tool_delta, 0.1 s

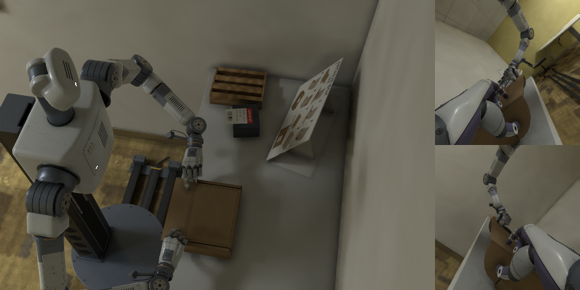R -193 1722 663, 25 74 62, 13 -66 74, 33, tips 16 13 124, 15 79 125, 6 44 72, -10 40 64, -22 39 58. L -154 1723 890, 2 75 -67, 13 66 74, 38, tips 15 -10 124, 15 -83 125, 7 -44 75, -10 -40 66, -21 -40 59. Camera 1793, -2 85 52, 100 3 0

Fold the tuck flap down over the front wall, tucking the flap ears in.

R500499501502501499482t499506500i500492500m500500497r500500497l501500498 L499501502501501501498t501497500m500500500r500500500l500500500
